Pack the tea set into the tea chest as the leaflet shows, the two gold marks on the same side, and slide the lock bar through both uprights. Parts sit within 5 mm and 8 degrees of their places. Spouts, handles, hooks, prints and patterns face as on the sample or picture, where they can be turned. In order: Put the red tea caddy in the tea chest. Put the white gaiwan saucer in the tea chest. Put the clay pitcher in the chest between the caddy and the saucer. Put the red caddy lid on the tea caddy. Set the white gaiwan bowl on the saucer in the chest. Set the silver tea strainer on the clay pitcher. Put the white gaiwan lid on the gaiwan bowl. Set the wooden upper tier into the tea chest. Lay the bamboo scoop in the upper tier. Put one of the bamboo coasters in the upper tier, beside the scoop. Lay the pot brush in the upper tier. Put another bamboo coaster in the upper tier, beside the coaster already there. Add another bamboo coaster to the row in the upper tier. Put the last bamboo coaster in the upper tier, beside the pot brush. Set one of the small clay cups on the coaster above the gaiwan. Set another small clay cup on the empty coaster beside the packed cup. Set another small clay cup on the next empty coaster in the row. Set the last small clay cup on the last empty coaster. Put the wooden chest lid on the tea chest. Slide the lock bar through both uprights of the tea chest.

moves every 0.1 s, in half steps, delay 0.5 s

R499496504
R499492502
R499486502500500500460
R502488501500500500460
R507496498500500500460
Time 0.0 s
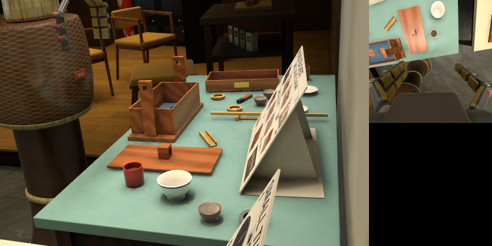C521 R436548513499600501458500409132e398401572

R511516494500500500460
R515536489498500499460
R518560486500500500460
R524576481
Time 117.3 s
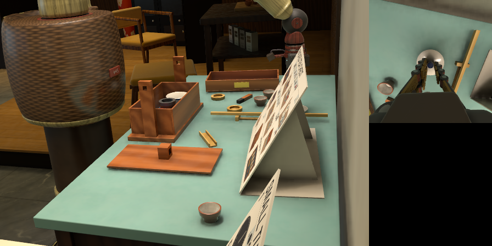C521 R587629607500600500491500400017e505492611

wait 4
R496486499
R496474499
R496454500
R489440502
R482430502
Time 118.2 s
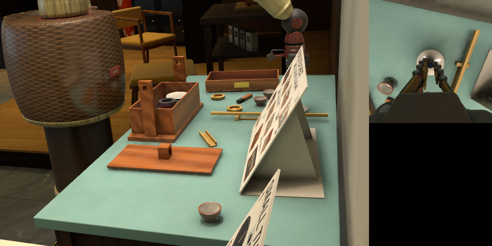C521 R587629607500600500492500400016e505492611

R473430503
R464436503500498500500
R455440506
R446446507
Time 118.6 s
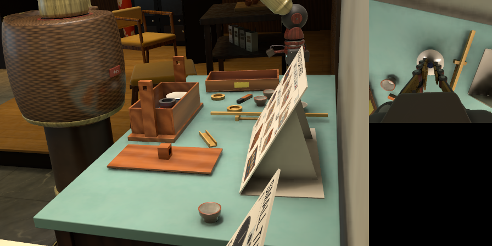C521 R587624607500600500491500400016e505488611

R434450509
R418456512499498502500
R403462514
R391470516499496502500
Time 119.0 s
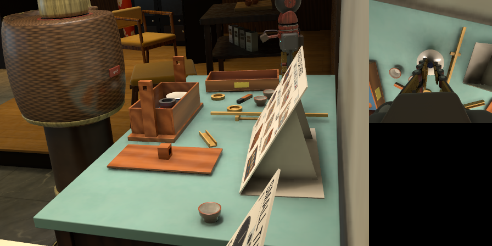C521 R581611608501600500492500400016e502472612

R387478516
R385486516501498503500
R385492516502498501500
R385494516502496501500
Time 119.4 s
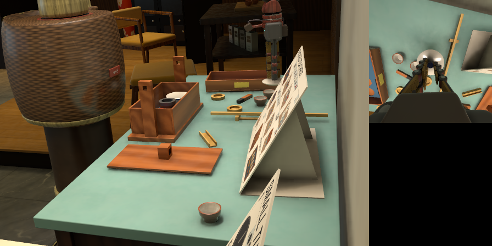C521 R567602610501600500493500400016e496456613

R385496516
R385496516499498502500
R384496518499498502500
R384496518499496502500
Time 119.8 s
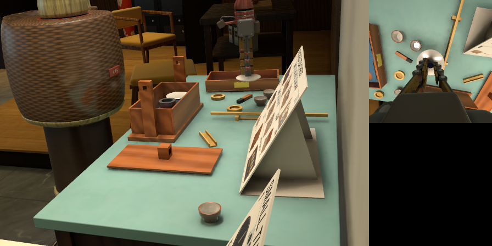C521 R544598614501600500495500400016e486442615

R385496516
R387496515502498501500
R392496514502496501500
R405496513
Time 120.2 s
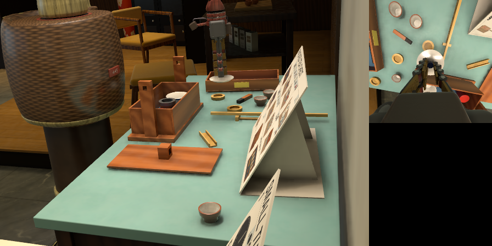C521 R521598618501600500497500400016e478434617

R425496510
R450496507
R467498502
R485498501
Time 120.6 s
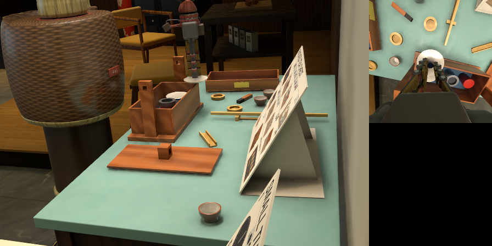C521 R499598621502600500499500400016e470428620

hold
hold
hold
hold
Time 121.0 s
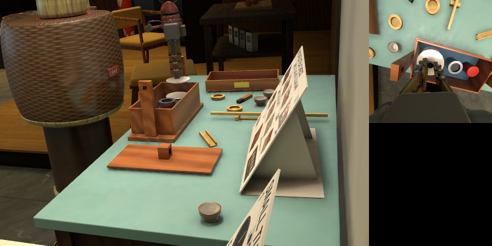C521 R485597623501600500500500400016e465425622

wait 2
R496502499500498500500
R496512500
R496528500499500502500
R497538501499500502500
R498542499
R498538499
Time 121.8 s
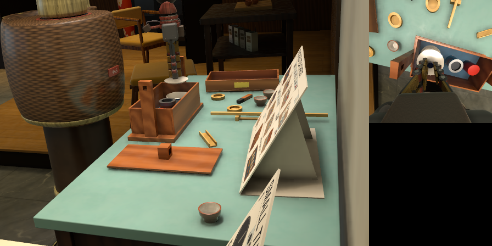C521 R484598623501600500500500400016e465425622

R496528499
R496520499
R498514499
R496512499
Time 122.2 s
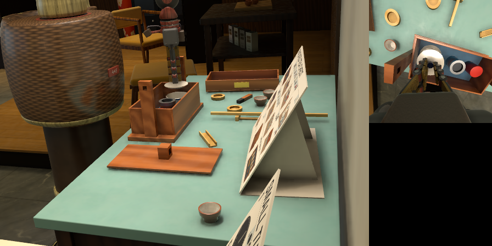C521 R484603624499600500501500400016e469430622

hold
hold
hold
hold
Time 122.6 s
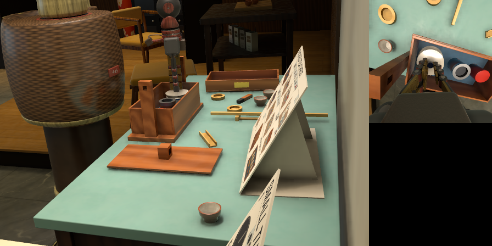C521 R484610624500600500501500400016e472437623

R496498499500500500514
Re485506501
Re483508500
Re489508500
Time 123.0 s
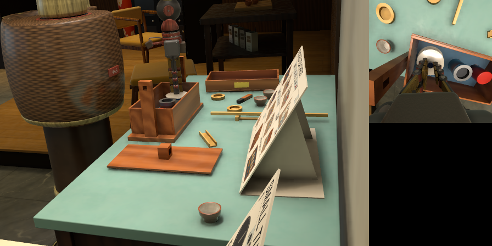C521 R484612624500600500501500400016e473438623

Re494504498
R498498499
hold
hold
R498492499
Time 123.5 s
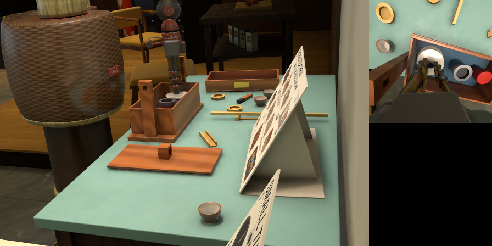C521 R484612624500600500501500400019e471439623

R498484499
R498468499e480476497
R497450501
R499434502
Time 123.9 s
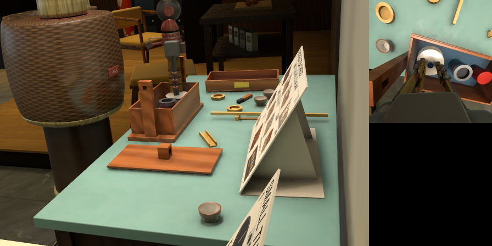C521 R484612624499600500501500400030e471439623

R501428503
R502428505
R507428509
R509430514
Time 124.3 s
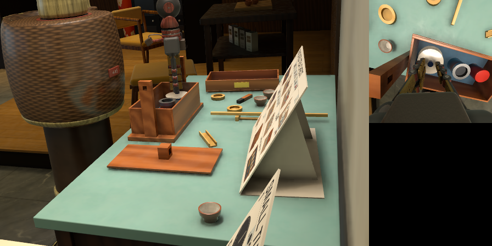C521 R484608624500600500501500400030e469436623

R513430518502502501500
R516434521
R520436525500502500500
R525442531500502500500
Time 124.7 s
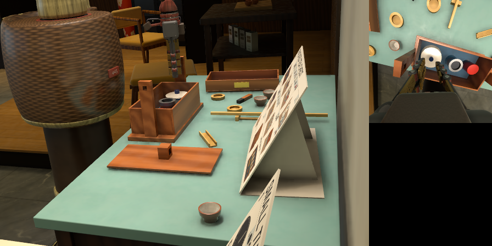C521 R484594625500600500501500400030e461425622

R530448539
R534460545502504501500
R539468549500504500500
R542478553500504500506
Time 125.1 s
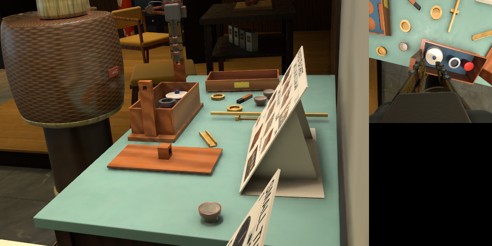C521 R487581628500600500500500400030e452414623

R549484562500504500500
R554496570502506501500
R562508579
R567520583503506499500
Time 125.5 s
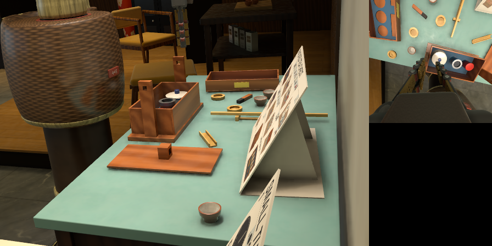C521 R494571637500600500498500400030e447409626

R568528584503506499500
R567532583501506498500
R563538582501506498500
R564542580
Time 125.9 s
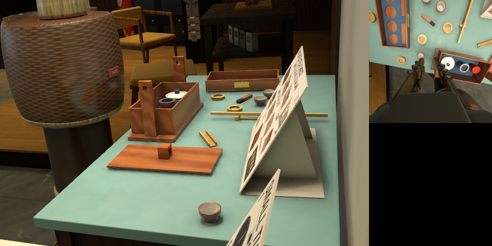C521 R506570650499600500495500400036e451411632

R562548578503506499500
R562552578503506499500
R561554575503506497500
R561554575503504497500
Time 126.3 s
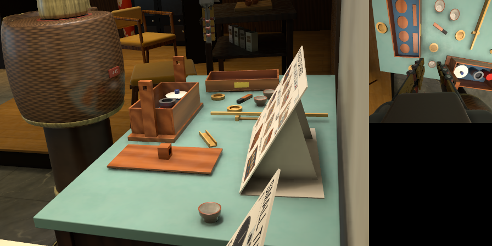C521 R520576667499600499491499400036e462420642

R559556574501504496500
R557556573501506498500
R556556571
R553550563503504497500
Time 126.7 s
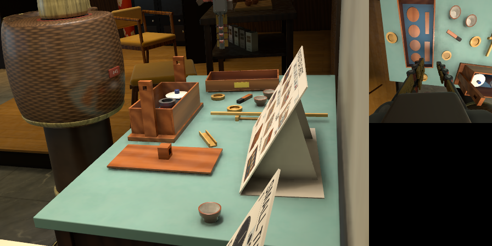C521 R533587683499600499487499401036e472434653

R542542553503504497500
R531528537
R519516522
R509506510
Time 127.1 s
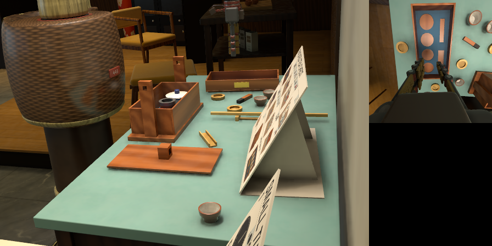C521 R546599699499600499483499401036e480452662

R501500503
hold
hold
hold
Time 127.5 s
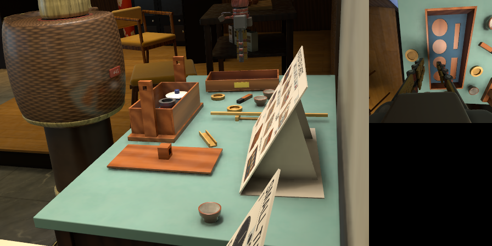C521 R555608709499600500481500402036e485468668

hold
hold
R496504499500502500500
R496514499
R497530497
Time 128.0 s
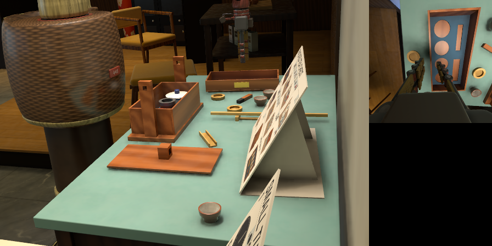C521 R556609710500600500481500402036e486470669

R499540497
R497548497
R496546499
R496542499
R496536499
R498526499
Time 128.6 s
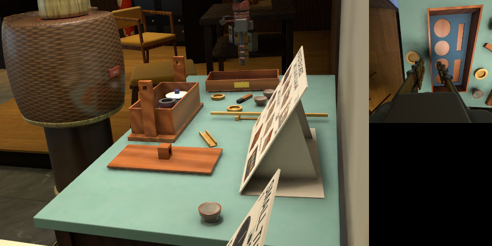C521 R556612710500600500480500402036e487473669

R496516499
R498504499
hold
hold
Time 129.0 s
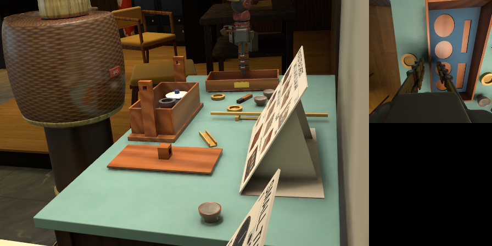C521 R556622710499600500480500402036e488482670

R496496499501500498464
hold
hold
Re499528502
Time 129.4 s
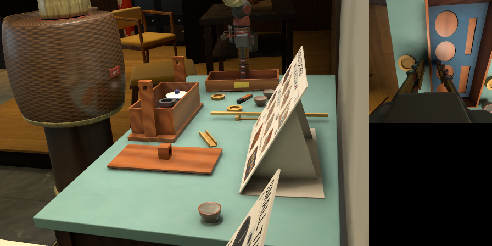C521 R556627710500600500480500402036e488486670

hold
hold
hold
hold
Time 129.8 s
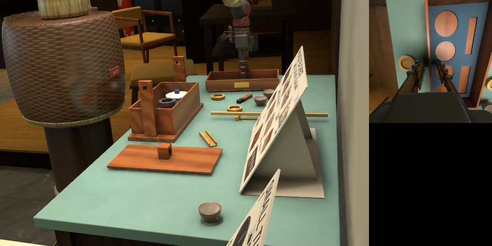C521 R556627710500600500480501402034e488485670

hold
hold
hold
hold
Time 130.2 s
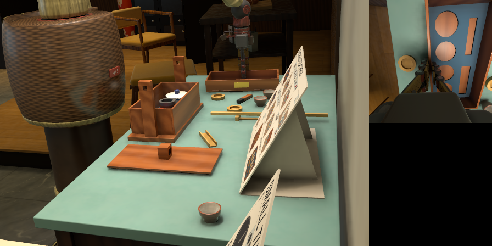C521 R556627710500600500480501402006e488486670

hold
hold
R495496496
hold
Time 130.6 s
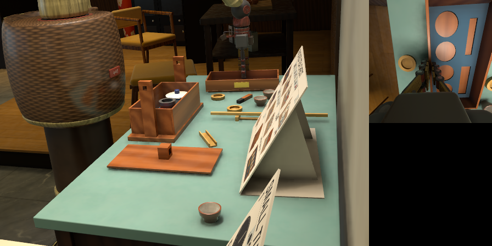C521 R556627710500600500481501402005e488486670

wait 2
R496486499
R496474499
R496452499500502500500
R497434497
R496422494497504501500
R491418490497504501500
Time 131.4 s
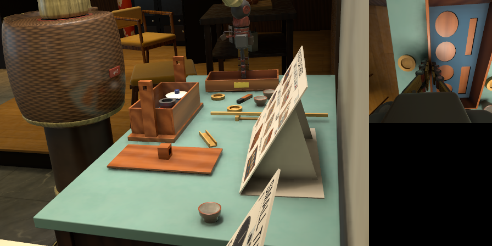C521 R556627709501600501481501402005e488486670

R486420486497506501500
R483422483497508501500
R481424478497512501500
R475424471497514501500
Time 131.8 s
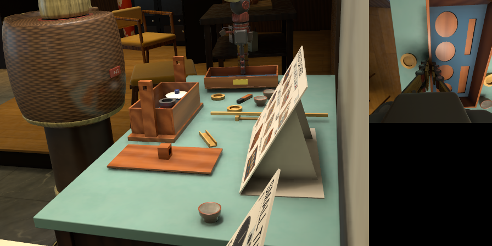C521 R555620709501600502479502402006e487478669

R466418461497520501500
R457416451497526501500
R446418439497532501500
R439426430497536501500
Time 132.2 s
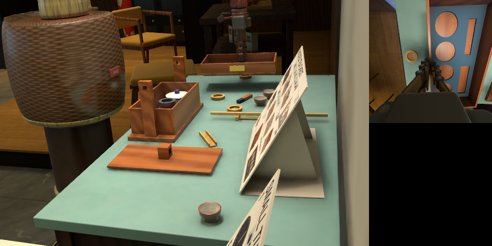C521 R553606707501600501475502403006e484465667

R434436426497540503500
R433446423497540503500
R434456421497540503500
R432464420497540501500
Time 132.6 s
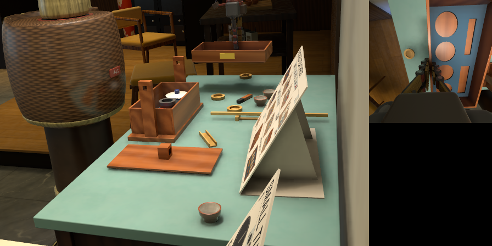C521 R547591700501600501462502408006e478448661

R429470417497540503500
R427472416499540504500
R427478416499540504500
R427482416497540503500
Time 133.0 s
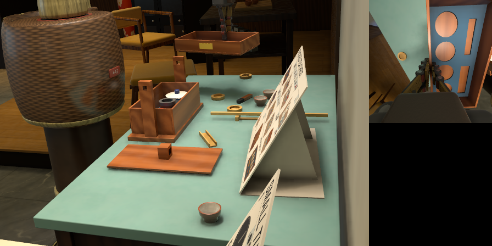C521 R535578685502600501438502421006e469431652

R426488414497538503500
R426490414497538503500
R424492413499540504500
R426494414499540504500
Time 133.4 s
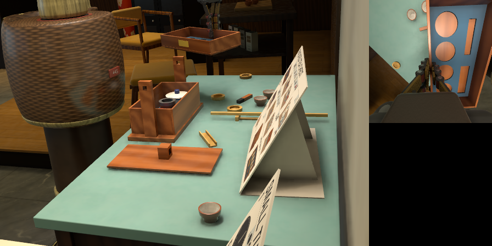C521 R521573669502600501419502442006e460420643

R426494414499540502500
R424496413497538501500
R424494413497538503500
R428494414499538504500
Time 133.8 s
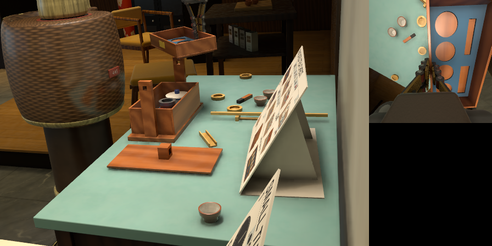C521 R506571652502600500406502467006e451412634

R435494424499536504500
R442496433499530504500
R452496445499524504500
R463496458499520504500
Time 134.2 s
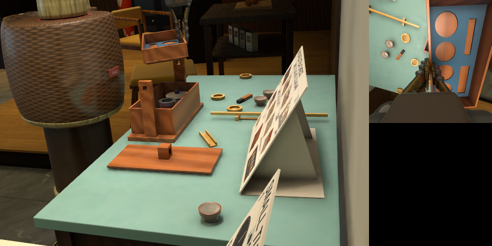C521 R492571635503600500400503495006e443408625

R475494471499514504500
R484494481499508502500
hold
R495496496499500502500
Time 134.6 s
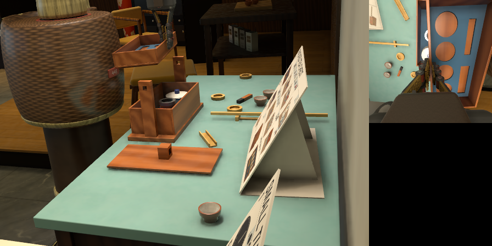C521 R478570619502600499402502520006e436405618

hold
hold
R496494500501500503500
hold
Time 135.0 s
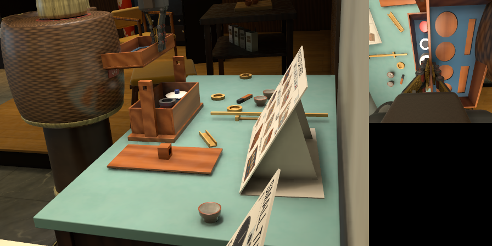C521 R473570613502600499405502531006e433404615

hold
R496496499501500503500
hold
R498494499
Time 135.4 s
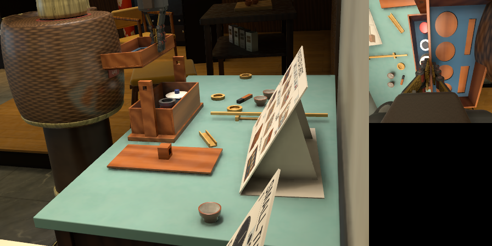C521 R473571612502600498405502531006e433404615

hold
hold
hold
hold
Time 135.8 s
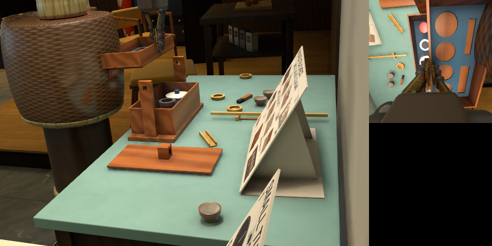C521 R472570612501600498405502531006e433404615

hold
R498496499
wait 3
R498496493501500503500
R502500484500500504500
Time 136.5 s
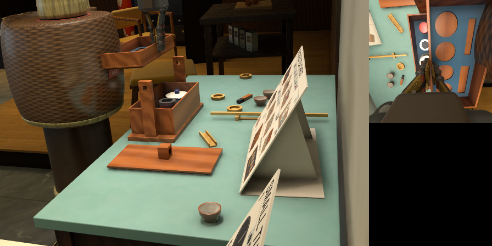C521 R473570612501600498405501531006e433404615

R508504469502500507500
R515508456502500507500
R523520457502500507500
R531534463
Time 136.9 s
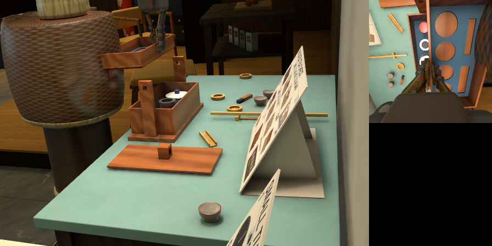C521 R473571612501600498405501531006e434404615

R535544475
R537548482
R537548486
R537548486
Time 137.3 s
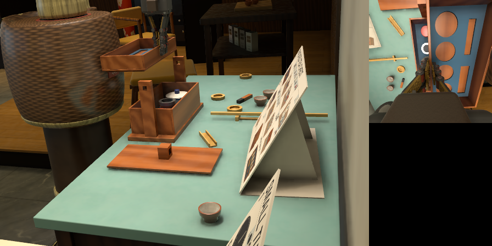C521 R475573606498600500405498530006e438406611

R537548486
R535548488
R527544491
R515540495
